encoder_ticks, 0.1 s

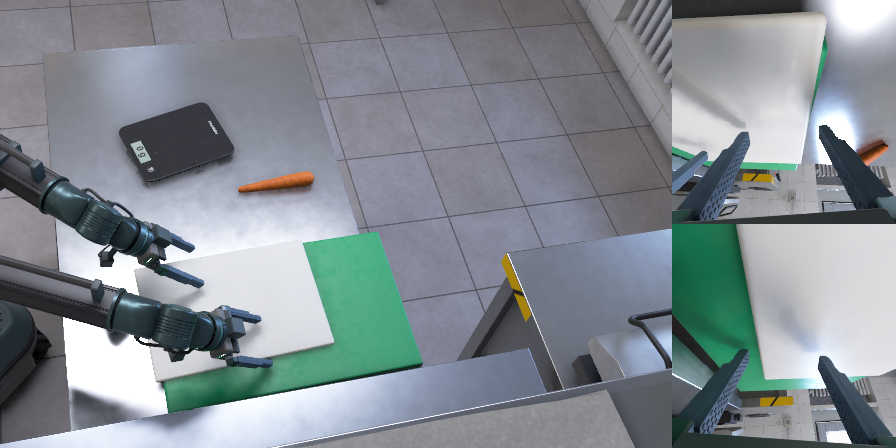R joints -18 211 237 30 -57 -37, 952 220 46, 39 56 -73, -74 66 12, 80. L joints 0 89 85 -32 -59 59, 748 283 47, 51 46 -73, -74 67 -10, 80. Torso joints 577. Camera 1275 -403 1473, -20 54 -82, 85 51 13
1848,211,237,2388,1398,1628,80,2053,89,85,1685,1378,2720,80,577

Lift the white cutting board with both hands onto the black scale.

1845,214,238,2372,1383,1638,80,2077,100,96,1720,1390,2686,80,577
